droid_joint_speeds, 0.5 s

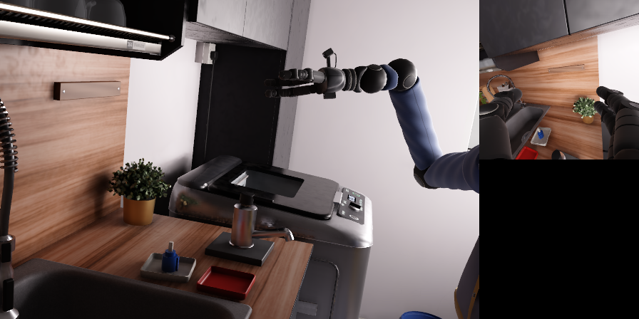R joints 27 72 19 141 -60 -12 -140, 650 -349 449, 89 44 -13, 39 -88 -27, 136, tips 0 -80 177, 15 78 179, -15 78 179. Torso joints 637. Camera 400 975 490, 24 -95 -19, -96 -26 11

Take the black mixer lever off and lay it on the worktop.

[0.52, 0.32, -0.68, -0.02, 0.05, 0.08, 0.23, 0.31, 0.000, 0.023, 0.000, 0.000, -0.037, 0.000, 0.000, -0.037, 0.000, 0.000]
